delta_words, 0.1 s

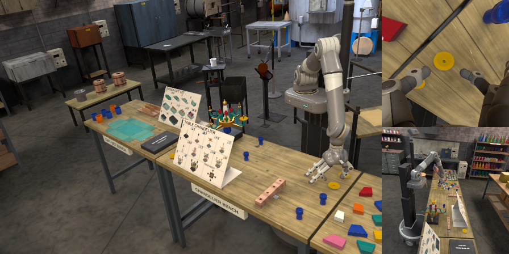R 591 1038 1262, 0 100 0, -100 0 1, 61, tips 0 -43 169, 30 123 158, 0 41 171, -30 124 157. Base. Camera 1958, -6 46 89, 99 14 0

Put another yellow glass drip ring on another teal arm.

R right 4 down 12 near 3 ccw 1t500500500i500501499m500500500r500500500 B500500500
